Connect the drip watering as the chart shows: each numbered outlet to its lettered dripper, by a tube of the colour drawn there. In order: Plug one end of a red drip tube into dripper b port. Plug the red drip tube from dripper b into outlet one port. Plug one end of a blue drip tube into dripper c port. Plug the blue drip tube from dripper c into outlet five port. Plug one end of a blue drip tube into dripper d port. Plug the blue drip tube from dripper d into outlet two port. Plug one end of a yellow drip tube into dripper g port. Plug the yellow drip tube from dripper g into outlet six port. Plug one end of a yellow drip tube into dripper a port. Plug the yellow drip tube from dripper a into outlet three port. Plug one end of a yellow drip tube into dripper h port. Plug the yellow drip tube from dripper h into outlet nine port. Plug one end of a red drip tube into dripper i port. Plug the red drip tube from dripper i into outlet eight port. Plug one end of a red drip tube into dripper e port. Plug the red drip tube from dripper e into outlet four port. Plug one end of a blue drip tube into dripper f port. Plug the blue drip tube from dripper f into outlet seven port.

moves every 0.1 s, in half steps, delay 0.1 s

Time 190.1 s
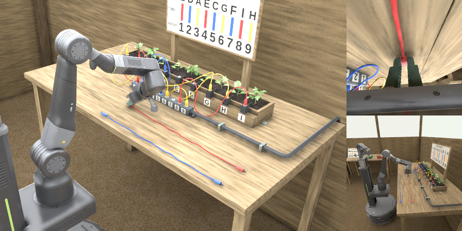C530 R461711642451571550430501429010e420621573

R516452511499486481500
R524438518500480473500
R534426521500474465500
R543418525501468456500
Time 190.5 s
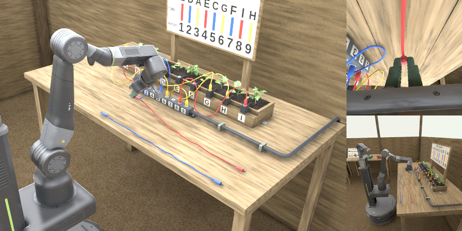C530 R466699645459580543442514419010e416620572

R549416531500464450500
R552418535502462446500
R554420535500460444500
R557428538500460444500
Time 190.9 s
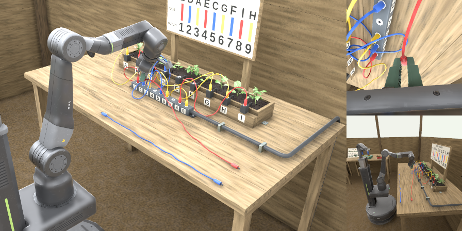C530 R479679654485593534481531407010e415620575

R563440542502460444500
R568454545502460444500
R569466548502462444500
R572476551500462444500
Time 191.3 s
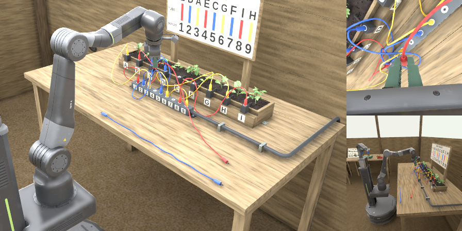C530 R492671662509594534517532407010e417622581

R574484553500460444500
R575488556502460444500
R572492553502462446500
R561504546502466452500
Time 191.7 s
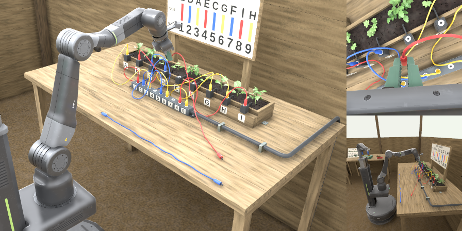C530 R508668674535585541554518417010e420624587

R549522538502472459500
R536538525503478468500
R523552515501482475500
R509558505501490484500
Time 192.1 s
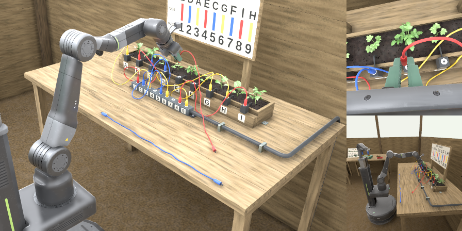C530 R516675681546574549570503429010e421625589

R499556498500494492500
R495542494501498496500
R497528495
R499514498
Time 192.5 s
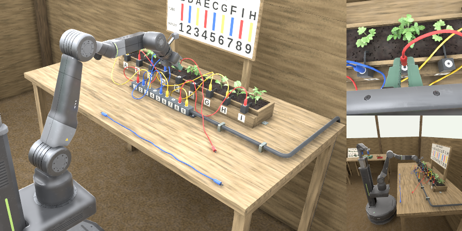C530 R516684680548572550572500431010e421625589

R499504498500498500500
hold
hold
R498506499
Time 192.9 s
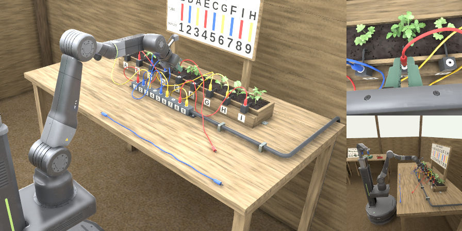C530 R516685680548572550573500431010e421625589

R498512501
R498516501
R498514499
R499514498
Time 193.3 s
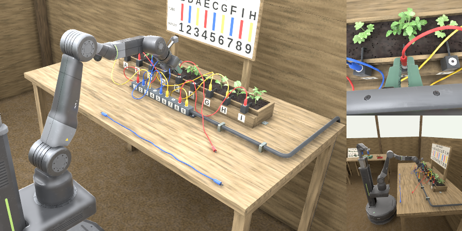C530 R516688681548572550573500431010e421626590

R499514498
R499518498
R499522498
R498524499
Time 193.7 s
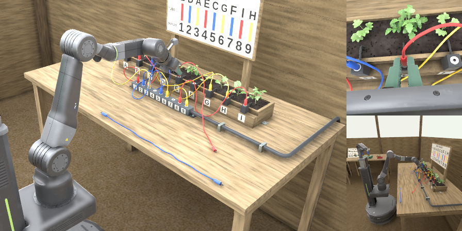C530 R516690681549570552573500431010e421626590

R500526500
R500524500
R500516500
R500508500
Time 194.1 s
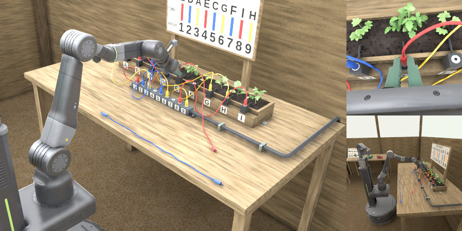C530 R516691681549570552573500431010e422626590

R500498500
R500496500
hold
hold
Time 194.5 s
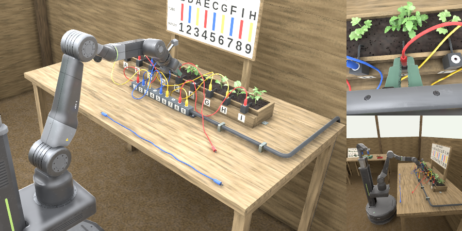C530 R516691681548572550573500431010e422626590

R501496498501500498514
hold
hold
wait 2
R498498499
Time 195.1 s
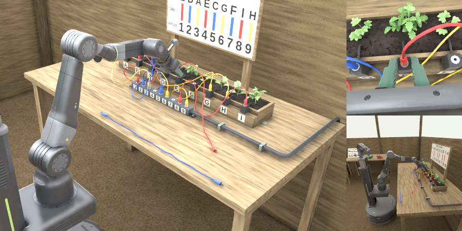C530 R516691681548572550573500431024e422626590

R495496496
R492490493
R486478483
R476464474498500501500
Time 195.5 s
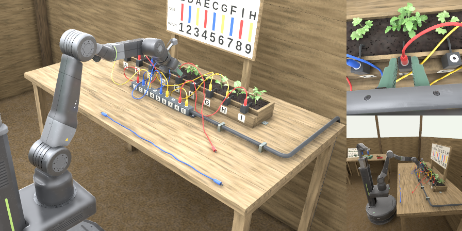C530 R514688678548572550572500431024e420625588

R470454460493496504500
R471452443484492506500
R481456425475488507500
R494464410466482511500
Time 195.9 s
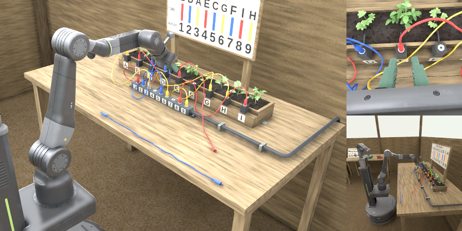C530 R509679668543578544576495435024e415621580

R510480397454478513500
R529496383445474515500
R543508377438470517500
R551512371436468518500
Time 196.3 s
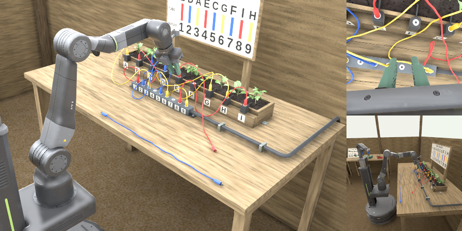C530 R514677644528594519588482455024e422623581

R554514370434468518500
R555512366434468518500
R557512367434468518500
R559510365434470518500
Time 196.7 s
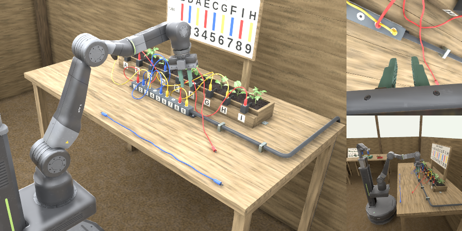C530 R526680617516596479597481487024e436629586

R558516369437470516500
R556526375441472516500
R551540386450476514500
R546554401459480511500
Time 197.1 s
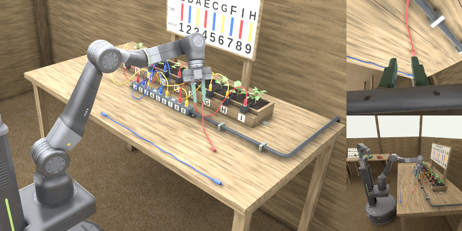C530 R538685591513582445599492513024e446635586

R539562420469486507500
R529564438478490504500
R521554458485492502500
R512540472
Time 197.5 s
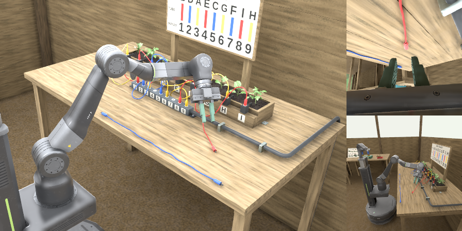C530 R545698577515572432598499521024e452638585

R507524485496498501500
hold
R498500499
hold
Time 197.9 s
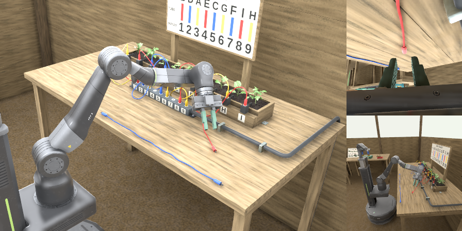C530 R546701575516571431597500522024e453639585

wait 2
R500502492
R501508482
R503518468
R506524458
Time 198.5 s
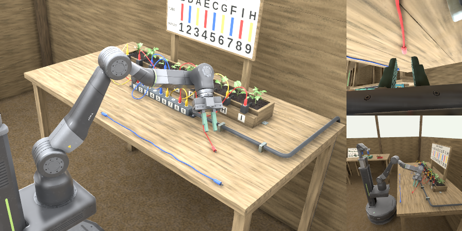C530 R547704571516571431597500522024e454639583

R508530452
R508534452
R505530464
R503524476
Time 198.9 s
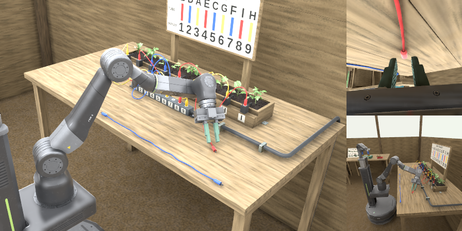C530 R549710562515571431598500522024e456639580

R502516488
R498510493
R497504497
hold
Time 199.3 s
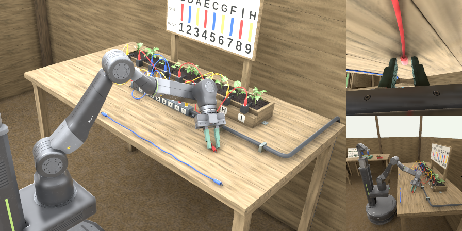C530 R549713560516571431597500522024e457640579

hold
R498498501500502500476
hold
hold
R498498499
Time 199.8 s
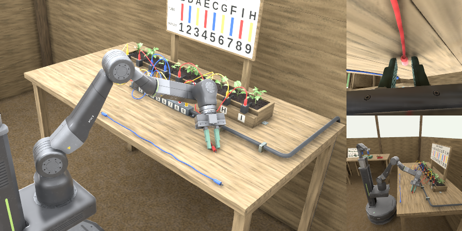C530 R549713561515571431598501521023e457640579

hold
hold
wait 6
R494488505501500498500
R491478510505502497500
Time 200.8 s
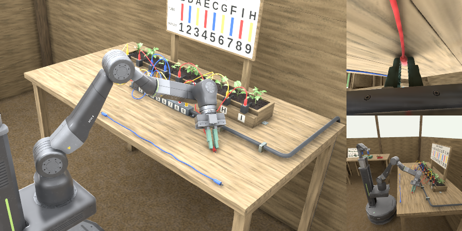C530 R549713561515571431598500521011e457640579

R485466521511506497500
R478456533518508495500
R467442553526512491500
R458434569534518489500
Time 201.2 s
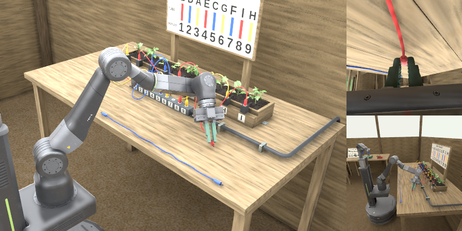C530 R546706566515577438598495517011e451635579

R449434585543522490500
R442434595548524487500
R439434605550524486500
R438438609552524486500
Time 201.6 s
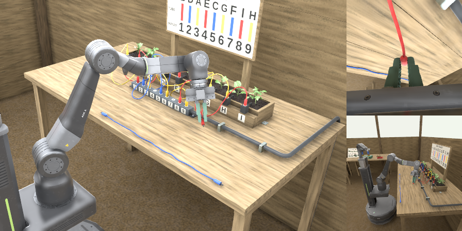C530 R535692585514591462599483498011e438628577

R437446611552526488500
R434454614550524488500
R434464616548524487500
R433474618548522487500
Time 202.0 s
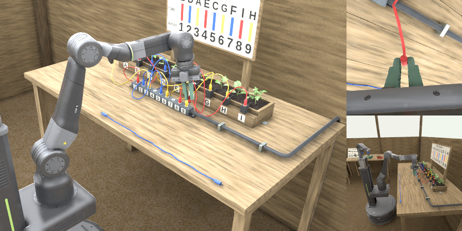C530 R522681609520598493594479474011e424622574

R433482620546522487500
R430486621545522489500
R430488621545520489500
R433490620543520488500
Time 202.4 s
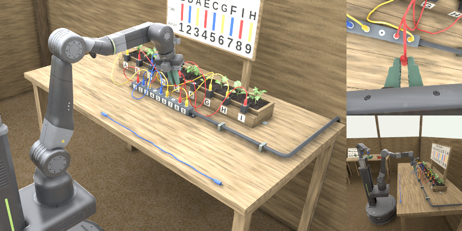C530 R508677634530593521586483452011e412618570

R434494616541520489500
R438500609539518489500
R446514588534516489500
R456532568530512492500
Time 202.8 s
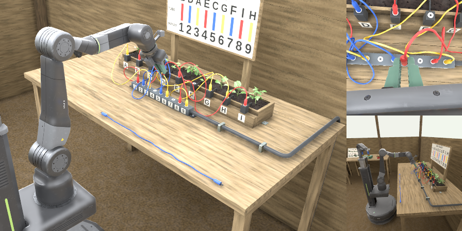C530 R494677657542581541577492437011e405617569

R469552547523508494500
R479566527516506494500
R486568511509504497500
R492562500506502500500
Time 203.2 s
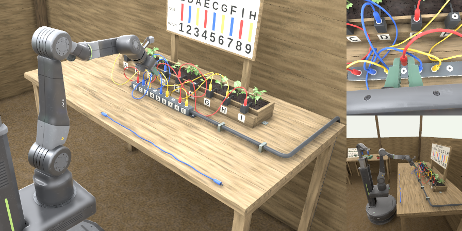C530 R488688666548573549573499431011e404617571

R497546497504502499500
R499530498
R497514497
hold
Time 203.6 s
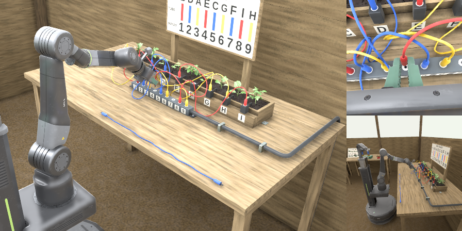C530 R488697666548572550572500431011e405618572

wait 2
R500498500
hold
R500504500
R501512498
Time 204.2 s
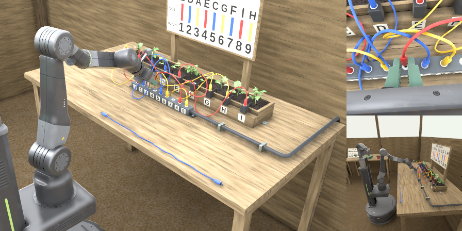C530 R487698666548572550572500431011e405618573

R501518498
R501518498
R499516498
R498514499
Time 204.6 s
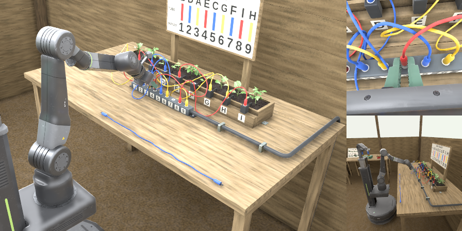C530 R488701666548572550572500431011e406618574

R498516499
R500520500
R500522500
R500526500
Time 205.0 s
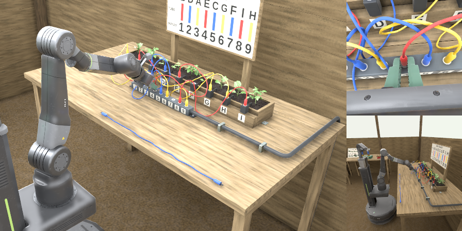C530 R488703666549570551572500431011e406618575

R500524500
R500520500
R500514500
R500504500
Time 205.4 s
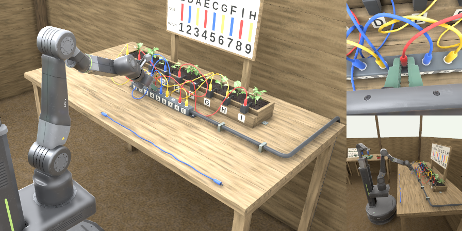C530 R488703666549570551572500431011e407618575

R500498500
hold
R498498499
hold
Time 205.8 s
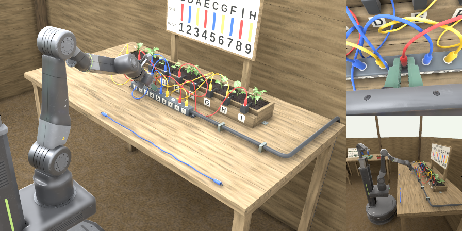C530 R488703666549572550572500431011e407619575

hold
R498498499500500500513
hold
hold
hold
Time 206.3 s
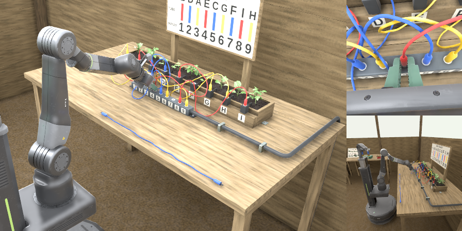C530 R488703666549572550572500431019e407618575

hold
hold
R499496498
R496490493
R488478486
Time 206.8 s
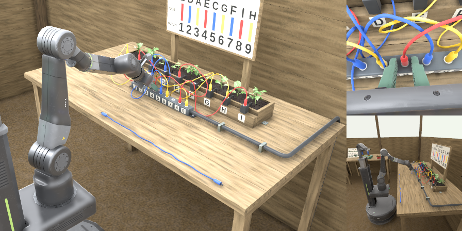C530 R487703666549572550572500431024e406618574

R476466476501502502500
R467456465500504508500
R461448455500510515500
R459446450499516523500
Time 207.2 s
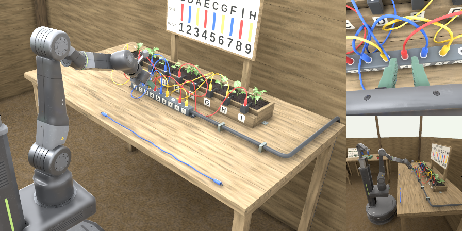C530 R482695660547573549570503429024e400616564

R457448447499522531500
R459458448499528539500
R462470451498534548500
R466478454498538554500
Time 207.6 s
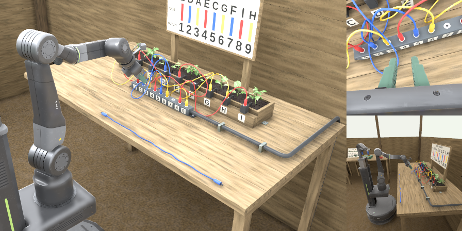C530 R473685649536583542554518418024e395616555

R470482455497540558500
R470486455497540558500
R469492457497540558500
R467500457499540560500
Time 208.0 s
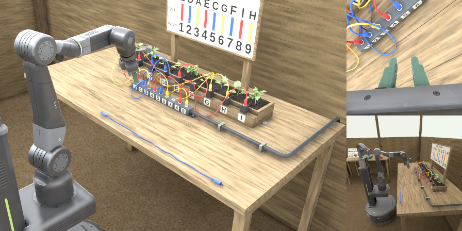C530 R466682640510593534518532407024e395616555

R469508457499542560500
R469514457497542558500
R468520459497540558500
R467526457497540558500
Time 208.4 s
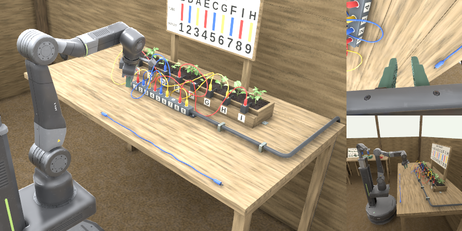C530 R460684631481592535476530408024e397616556

R468532455498538556500
R467538450500536550500
R466542448499532544500
R466544446499524537500
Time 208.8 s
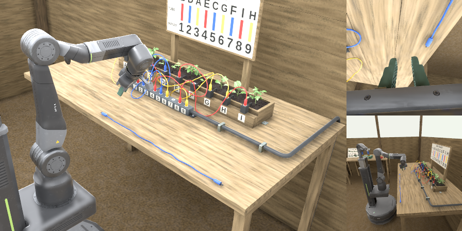C530 R453691621458580543443513419024e398616555

R469544451498518527500
R477536460499512518500
R483526472499508510500
R491518483498504506500
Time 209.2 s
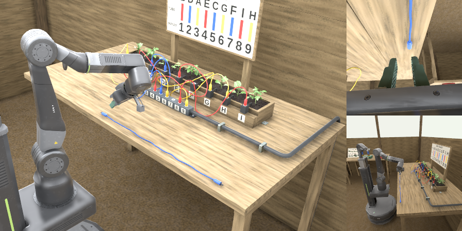C530 R447699611449571548432501427024e398616555

hold
hold
hold
hold
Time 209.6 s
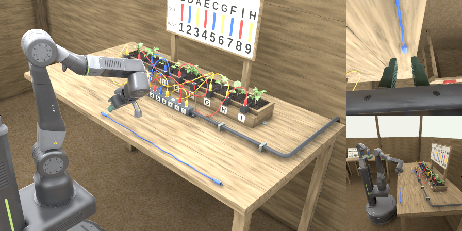C530 R446701610449571548431500427024e398616555

hold
R500500500
hold
R502500501
hold
R500500500
R498502499
R493504504
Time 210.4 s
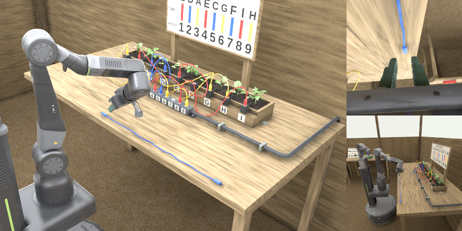C530 R446701610449571548431500427024e398616555

R486510512
R477518522
R470526531
R467532534
